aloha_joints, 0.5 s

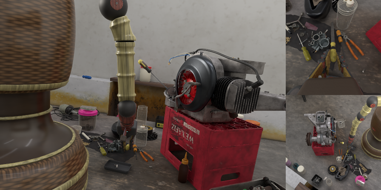R joints 27 91 57 25 -76 -28 13, 497 -97 70, 40 31 -86, 62 -78 1, 21. Torso joints 3. Camera -237 -807 538, 74 65 -18, 67 -74 10
[0.472, 1.594, 0.989, 0.435, -1.333, -0.487, 0.219, 0.16, 0.003]

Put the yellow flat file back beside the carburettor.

[0.356, 1.626, 0.828, 0.563, -1.408, -0.262, 0.390, 0.00, 0.002]
